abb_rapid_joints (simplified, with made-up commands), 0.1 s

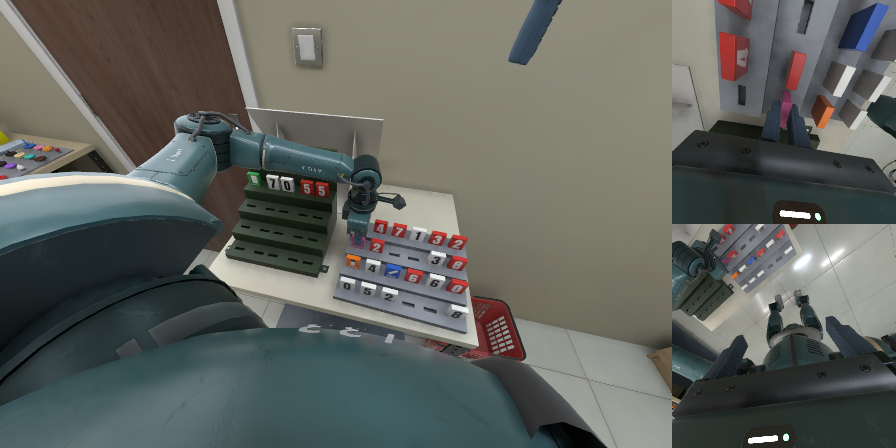R joints 154 13 -101 86 -29 100 -108, 288 -3 539, 0 0 -100, 0 -100 0, 110. L joints 79 51 -97 103 -100 76 -15, 443 231 82, 0 -1 -100, -93 -36 0, 11. Torso joints 491. Base. Head 37 47. Camera 93 48 559, 55 41 -73, 60 -80 0
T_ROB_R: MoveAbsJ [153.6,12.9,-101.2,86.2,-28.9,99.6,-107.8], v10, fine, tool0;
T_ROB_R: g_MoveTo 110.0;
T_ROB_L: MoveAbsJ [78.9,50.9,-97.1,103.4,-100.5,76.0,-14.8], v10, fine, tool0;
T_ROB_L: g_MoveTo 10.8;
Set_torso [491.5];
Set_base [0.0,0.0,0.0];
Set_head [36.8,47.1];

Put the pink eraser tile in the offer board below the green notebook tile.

T_ROB_L: MoveAbsJ [81.1,52.1,-96.5,104.9,-98.7,77.9,-14.9], v100, fine, tool0;
T_ROB_L: g_MoveTo 0.0;
Set_base [0.0,-0.1,0.0];
Set_head [36.6,47.0];
